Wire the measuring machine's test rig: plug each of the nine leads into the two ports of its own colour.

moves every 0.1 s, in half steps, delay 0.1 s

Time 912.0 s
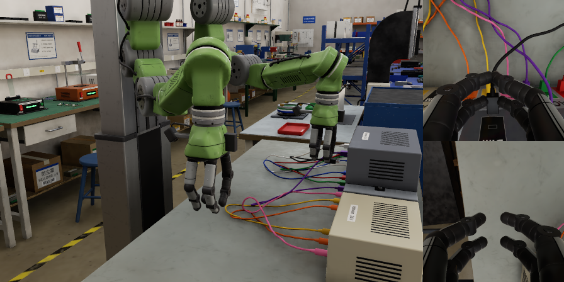C514 R499572424500600499541501591018t519483646i518517647m482517647r482483647e469531492 L578579515498600502545499589000t519502647i518493646m482486646r482513646e528523571

L500498504
hold
hold
hold
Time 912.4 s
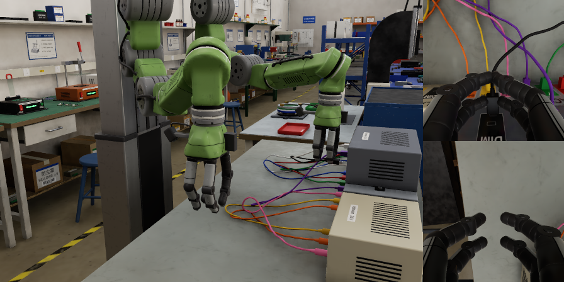C514 R499572424500600499541501591018t519483646i518517647m482517646r482483647e468531492 L579579515498600502546500589000t519502647i518493646m482486646r482513646e528523570

L503500501
R499498503 L502502504
hold
hold
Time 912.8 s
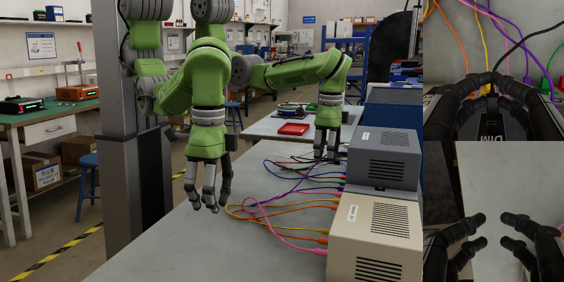C514 R499572424500600500541501591018t519483646i518517647m482517647r482483647e469531492 L580579515498600502546500589000t519502647i518493646m482486646r482513646e528523570

L499498503
hold
hold
hold
hold
